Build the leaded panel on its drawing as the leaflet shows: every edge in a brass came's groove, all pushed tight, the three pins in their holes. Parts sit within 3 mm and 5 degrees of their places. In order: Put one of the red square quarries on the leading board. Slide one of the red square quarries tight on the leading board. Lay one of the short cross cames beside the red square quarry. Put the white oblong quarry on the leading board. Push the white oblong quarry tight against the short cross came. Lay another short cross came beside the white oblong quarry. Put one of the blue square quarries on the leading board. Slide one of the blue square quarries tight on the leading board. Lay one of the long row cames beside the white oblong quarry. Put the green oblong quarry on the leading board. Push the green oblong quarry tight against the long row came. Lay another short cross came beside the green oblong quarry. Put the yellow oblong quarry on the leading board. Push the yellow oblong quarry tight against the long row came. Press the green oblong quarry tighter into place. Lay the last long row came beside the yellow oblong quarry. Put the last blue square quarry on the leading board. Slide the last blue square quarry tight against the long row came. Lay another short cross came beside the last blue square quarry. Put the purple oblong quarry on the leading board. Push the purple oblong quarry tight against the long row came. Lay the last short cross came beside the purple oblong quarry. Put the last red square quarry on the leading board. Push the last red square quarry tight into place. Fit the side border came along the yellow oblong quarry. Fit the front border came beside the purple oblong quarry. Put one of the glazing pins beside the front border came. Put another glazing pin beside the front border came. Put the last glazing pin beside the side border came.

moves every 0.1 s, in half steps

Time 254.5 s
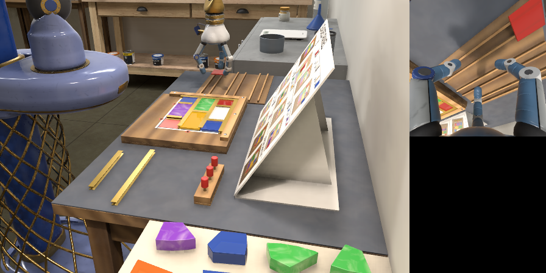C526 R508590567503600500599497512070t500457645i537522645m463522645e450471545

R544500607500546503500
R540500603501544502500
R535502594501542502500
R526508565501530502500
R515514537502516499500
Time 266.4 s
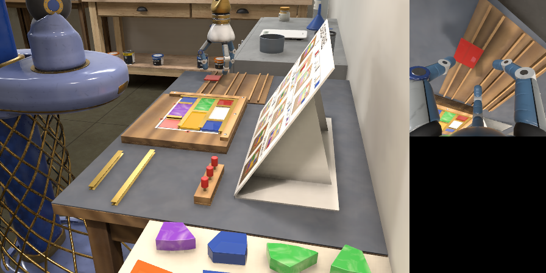C526 R511592576500600500597500475073t500446645i534520647m465520647e452477554

Rt500497500i498499501m502499501
Rt500497500m502499501
Ri498499501m502499501
Ri498499500m502498500
Rt500499500i497498500m503498500
R500502503i497498500m503498500
R498516507i497498500
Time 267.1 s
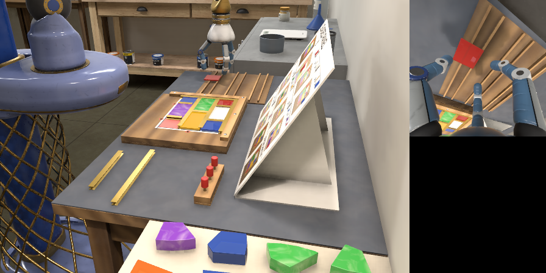C526 R511592576500600500597500475069t500442645i530517648m470517648e452478554

R498530513500498500500t500499501i497498500m503498500
R499534511i497498500m503498500
R498530507t500499501i497498500m503498500
R498524501t500498500i497498500m503498500
R500516500t500497500i497498500m503498500
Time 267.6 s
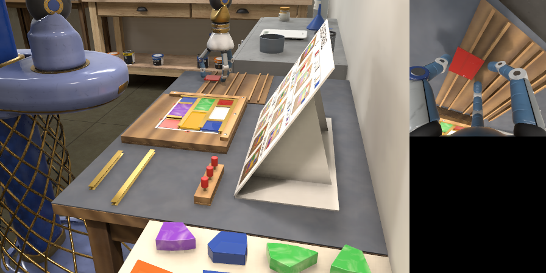C526 R511600578500600499597500476063t500440646i526515648m474515648e455482556

R500508500i497498499m503498499
Rt500498500i496498499m504498499
Rt500498500
Rm503499500
Rt500507501m503498500
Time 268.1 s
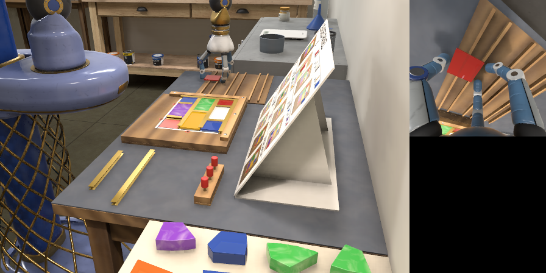C526 R511601578500600500597500476059t500436646i521512647m479512648e455483557

Rm503498500
Rt500508500m503498499
Rt500505500m503498499
Rt500504499
Rt500506500m503498499
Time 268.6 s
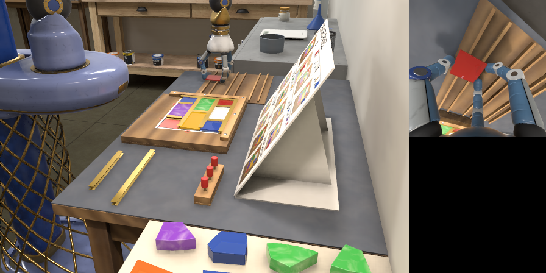C526 R511601578500600500597500476050t500445647i521512647m482511647e455483557

Rt500507500m503497499
Rt500508500
Ri499499500m502495499
Ri498498499
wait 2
R500492500
R500480500
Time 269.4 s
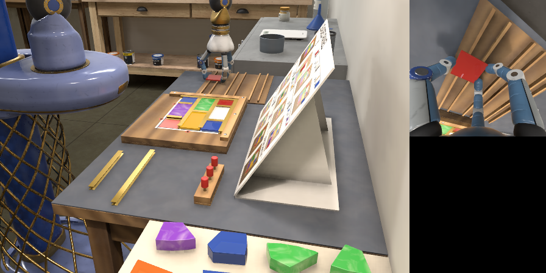C526 R511600578500600500597500476049t500448647i520513647m482512647e455483556

R497460497
R495446488
R484456453
R471474417e476452460
R463488398e480456454
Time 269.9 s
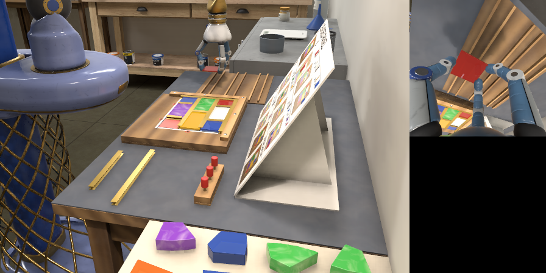C526 R507590568501600500597499476049t500448647i520513647m482512647e450473550

R459496390e483462449
R460498387
R459498390
R461500392
R459500390498502501500
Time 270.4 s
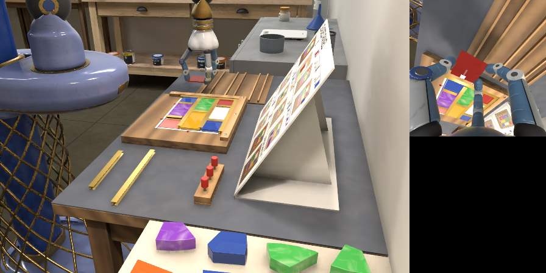C526 R496590538501600500597499476049t500448647i520513647m482512647e445463535

R459498390
R461498392
R462500390
R461500389501502502500
R461500392
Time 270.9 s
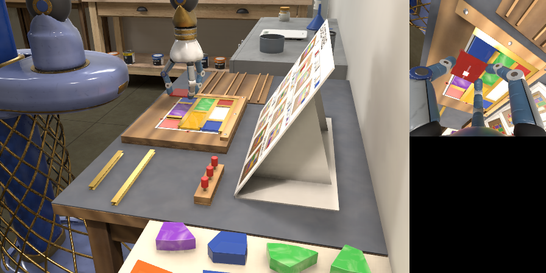C526 R484590507501600500597500475049t500448647i520513647m482512647e441459518

R461500392
R460500395
R464500402
R473502425
R484506456
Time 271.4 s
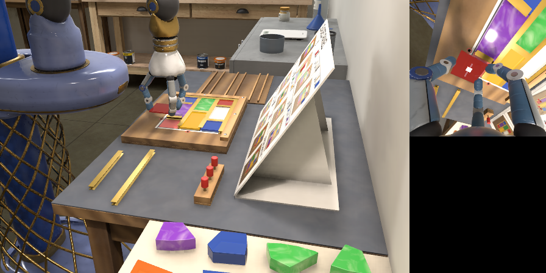C526 R474590480500600500597500475049t500448647i520513647m482512647e437459504

R492504481
hold
R500500500
hold
R501502502
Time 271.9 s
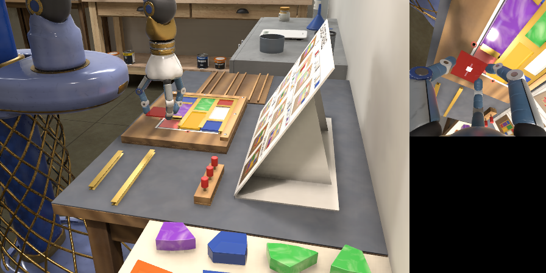C526 R473591478500600500597500475049t500448647i520513647m482512647e438459502

R501516502
R503532503500498500500
R501532502
R500522500
hold
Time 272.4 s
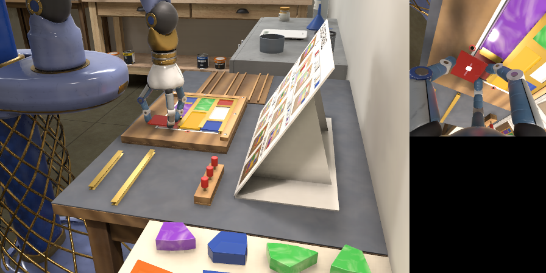C526 R474597478500600500597500476049t500448647i520513647m482512647e442463500

R500502500
Rt500500499i498498499
hold
Rt500494499i502499499m498501500
Rt500494500i503499500
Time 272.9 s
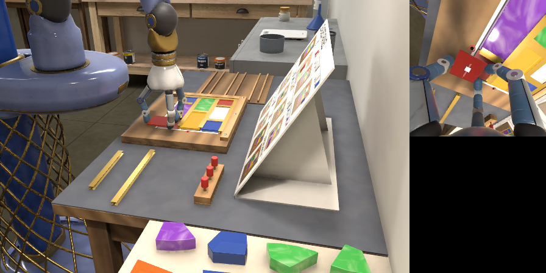C526 R474597478500600500597500476051t500443646i520512646m482511647e442463500

Rt500494500i503500500m499502500
Rt500498500i501501500m498503500
Rt500499501m498504501
Rt500500501m497503501
hold
Rm498500501
Rm499499501
Rm499498501
Rm499497501
Rm499497500
Rm499497500
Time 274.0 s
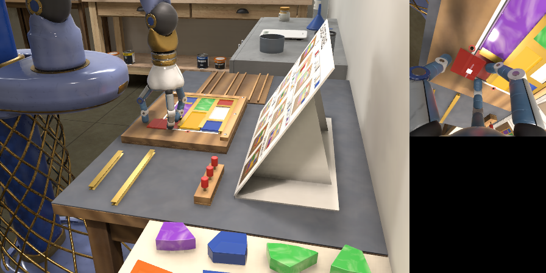C526 R474597478500600500597500476056t500439647i522512646m481511647e442463500

R497500500t500501500
R496488498500494500500m499500500
R490478498500484500500m499503500
R475482492501464502500m499502500
R461492488501442504500
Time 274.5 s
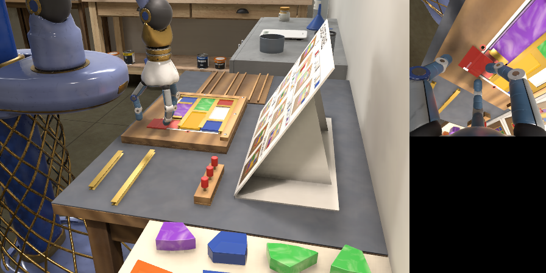C526 R470594477499600500600501496056t500440647i522513646m480512647e438460499

R456498485501432504500
R456500488500432503500m499500499
R461504488498440504500
R468508490498452504500
R482514494500472503500
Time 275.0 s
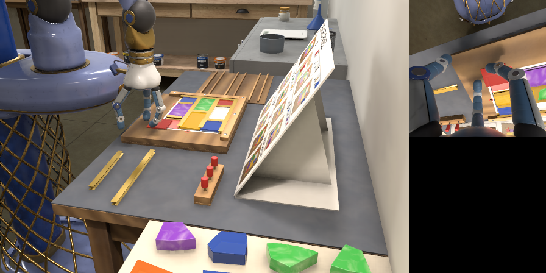C526 R459595474497600498587504549057t500440647i522513646m479512646e433459495

R496518498
R513512497
R528504492
R532500491
R530500493i499500501m499501501
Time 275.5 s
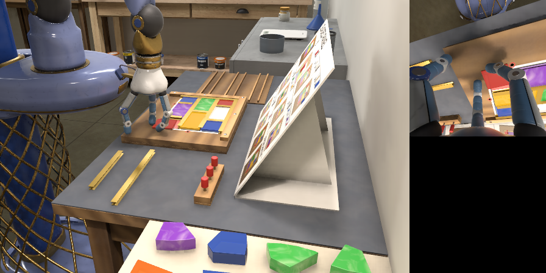C526 R464597472496600498586504550056t500440647i522512646m479512646e436461493

R525500495
R519500494
Rm498502502
R504502499i500501500
Ri499502499
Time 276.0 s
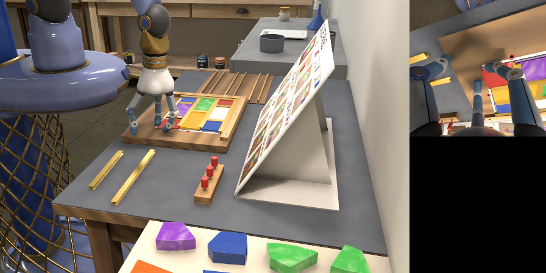C526 R468597471496600498586504550056t500440647i522511647m479512647e438463492

R500502500i499503499m497502501
R491502502i498504499
R483502504i497505499m496503500
R480502504i498502500
R480502504i501499501m500499499
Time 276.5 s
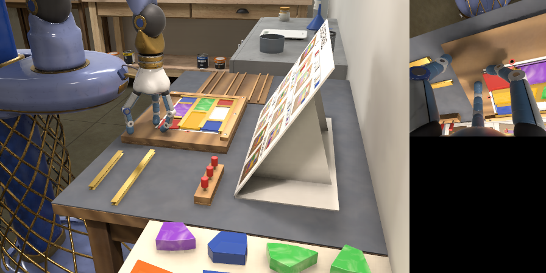C526 R465597472497600498586504550060t500440647i520516646m476515647e436462493

R489502509i502497501m503496499
R499502514m506494498
R503502519m508493499
R504500520i501498501m505497500
R506500519i503499501m500501501
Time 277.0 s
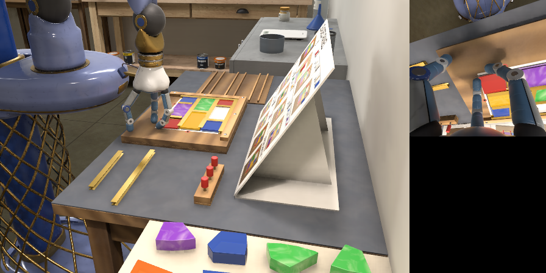C526 R465597477496600498586504550052t500440647i520511646m482508646e437461495

R506500516i504500501m497504501
R503500510i505502501
Ri505505502
Ri503506501m497505501
R502502499i501507501m497506501
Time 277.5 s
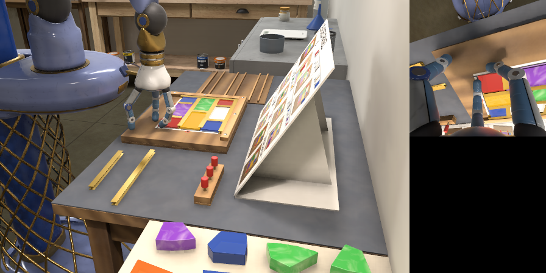C526 R465597478496600498586504550058t500440647i523513647m478511647e437461496

R506502492i500506501m497507501
R513502484i498504501m498507501
R517502486i496500500m499504500
R516502491i494496499m500499500
Ri494493498m501494500
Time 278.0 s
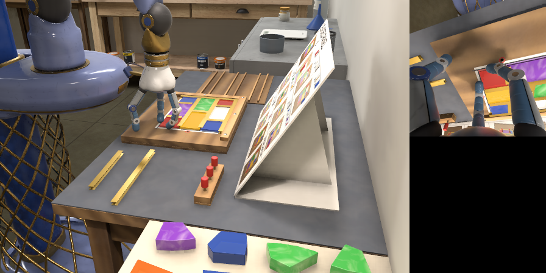C526 R468597476496600498586504550059t500440647i521513647m478516647e438462494

R504502499i494492497m502492499
Ri495493497m502490499
R499502498i499498498m502491499
R489500499i503503501m502495500
R480496498i505505502m500502501
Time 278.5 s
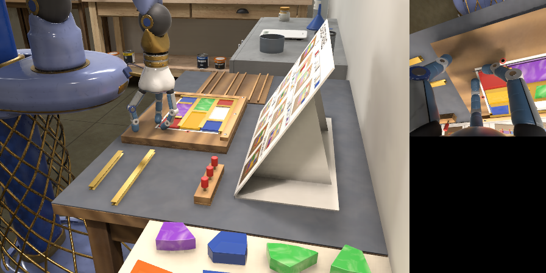C526 R467597476496600498586504550051t500440647i518508645m480505646e438462495

R483478496i504505502m499507501
R494460492
R510464487
R523478481
R520492486
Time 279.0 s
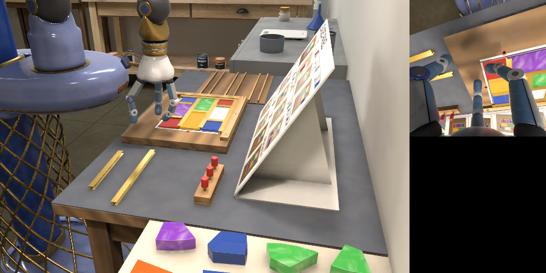C526 R469590472496600498586504550056t500440647i521512646m479512647e433459496

hold
hold
R487506509
R476514515
R480520514
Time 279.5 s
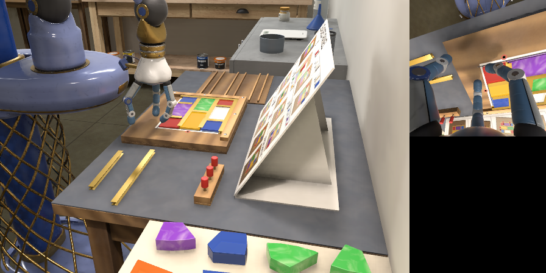C526 R466592474496600498586504550056t500440647i521512646m479512647e433459496

R492524506
R498524501
R500522500
R506512498
R513502497
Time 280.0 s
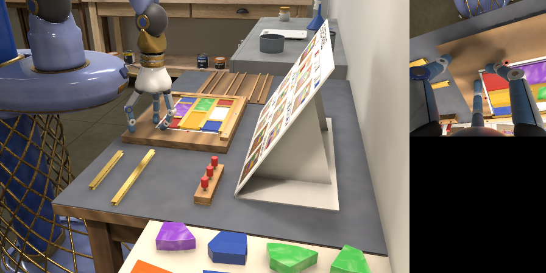C526 R466597474496600498586504550056t500440647i521512646m479512647e437462494

R515500496m499501500
R513500497e510504505
R509500498
hold
Ri500502501
R499500498i499503501m499500501
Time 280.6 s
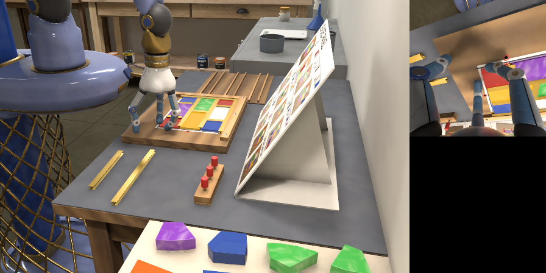C526 R468597474496600498586504550057t500440647i522511647m479513646e439462494

R491500502i498504501
R483500504i498504501
R480500504i499502500
R481500506i501498499m500499499
R491502511i502496499m501498499
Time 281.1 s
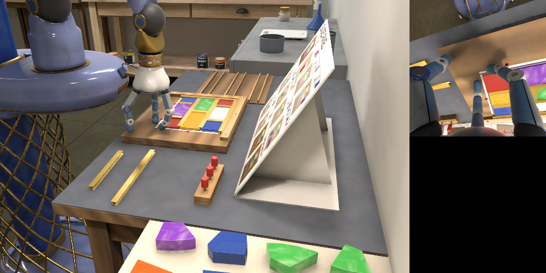C526 R464597475496600498586504550057t500440647i520514647m478512647e437461495

R499500514m501499499
R506500516i501499500
R506500516m500501500
hold
Ri500501500m500502501
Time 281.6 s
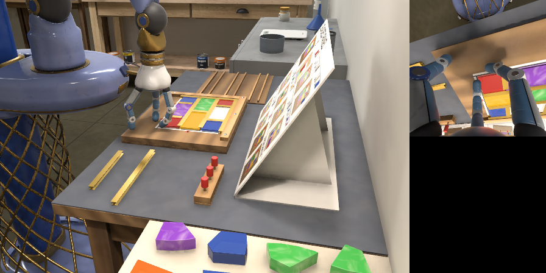C526 R465597478496600498586504550056t500440647i522512646m478511646e438461497

Rm501504501
R502500499m501505501
R506500492m501505501
R511500485m501506501
R515500487
R515500493m499500500
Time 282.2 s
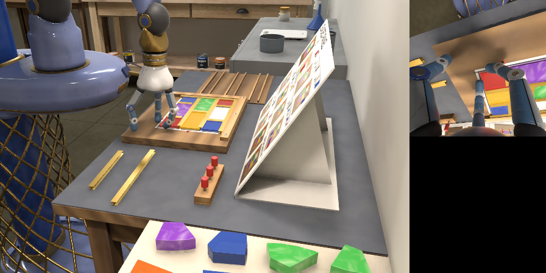C526 R467597476496600498586504550057t500440647i522513647m480516647e438462495

R510502497m497496499
Rm495492499
Rm494491499
Rm497495500
R490500501i499500501m501502501
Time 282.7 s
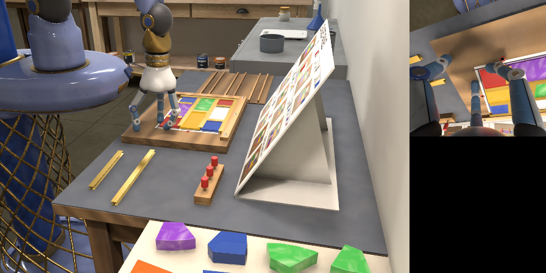C526 R468597476496600498586504550057t500440647i522512646m475507646e439462495

R482496500i499501501m503505501
R483478496i499500501m505506501
R492460491m503503500
R510464487i500500499m501501500
R523480483
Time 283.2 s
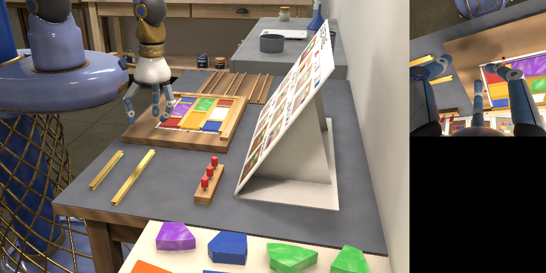C526 R466591474497600498586504550056t500440647i521513647m479513647e433458497

R518492487m499499500
R506498495i501500500
hold
hold
Rt500507500i518510501m482510500
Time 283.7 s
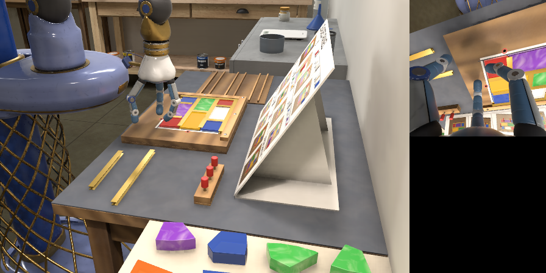C526 R469590472496600498586504550056t500440647i521512647m479512647e434459496

Rt500501500i526515501m474515500
Rt500494500i526515501m475515501
Rt500487500i526515499m474515499
Rt500483500i521512499m480512499
Rt500482499i517510499m479512498
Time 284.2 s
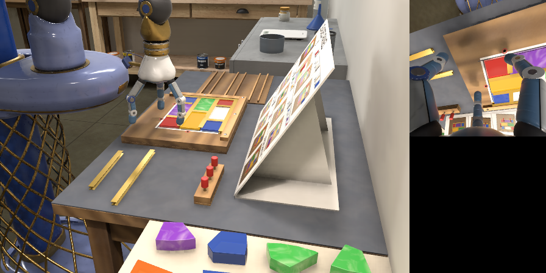C526 R469590472496600498586504550118t500431647i557533648m443533648e434459496

Rt500490500i514508498m487507499
Ri508505499m492505499
Rt500498501
Rt500497500
R499500498500504500500t500506500i497498500m504498500
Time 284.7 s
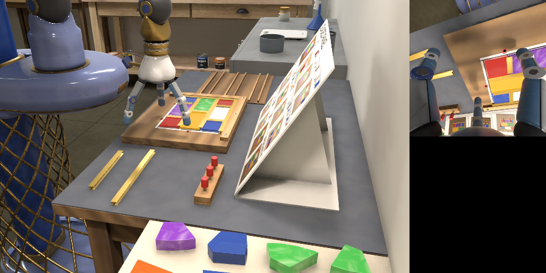C526 R469590472496600498586504550142t500418647i571541646m429541646e434459496

R492500488500516500500t500512499i492495500m509495500
R482500473499532498500t500511499i490494500m510494500
R474498457500550497500t500508499i490494500m510494500
R466498448502564499500t500506500i490494500m510494500
R462500440500572500500t500505500i490494500m510494500
